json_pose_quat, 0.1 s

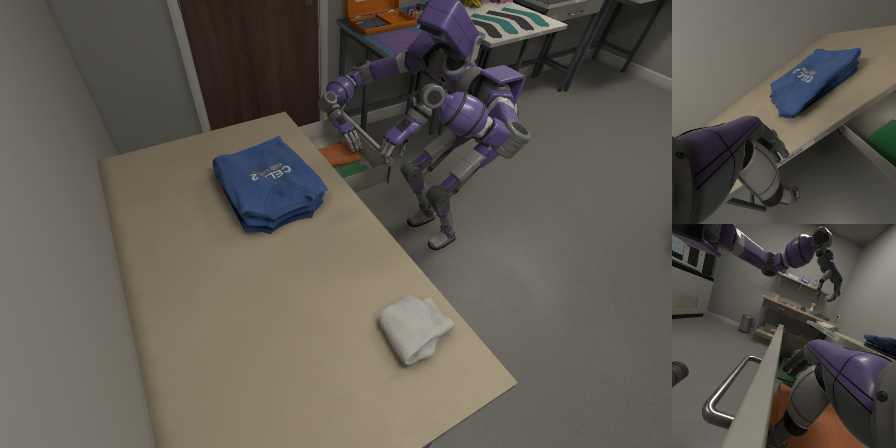R 507 -116 704, -21 39 -90, 13 92 37, 86, tips 15 -5 124, 21 96 125, 4 96 126, -13 96 121. L 604 267 933, 0 0 -100, -100 0 0, 42, tips 15 -18 124, 21 -75 126, 4 -76 125, -13 -76 122. Base. Camera 1276 1069 1697, -34 -59 -73, -87 48 2
{"right": {"position": [0.507, -0.116, 0.704], "rotation": [0.115, -0.044, -0.973, -0.197], "gripper": 0.086, "thumb": [0.015, -0.005, 0.124], "index": [0.021, 0.096, 0.125], "middle": [0.004, 0.096, 0.126], "ring": [-0.013, 0.096, 0.121]}, "left": {"position": [0.604, 0.267, 0.933], "rotation": [0.001, -0.708, 0.706, -0.001], "gripper": 0.042, "thumb": [0.015, -0.018, 0.124], "index": [0.021, -0.075, 0.126], "middle": [0.004, -0.076, 0.125], "ring": [-0.013, -0.076, 0.122]}, "base": [0.000, 0.000, 0.000]}

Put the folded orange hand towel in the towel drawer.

{"right": {"position": [0.510, -0.117, 0.714], "rotation": [0.111, -0.027, -0.977, -0.182], "gripper": 0.084, "thumb": [0.015, -0.003, 0.125]}, "left": {"ring": [-0.013, -0.077, 0.122]}}
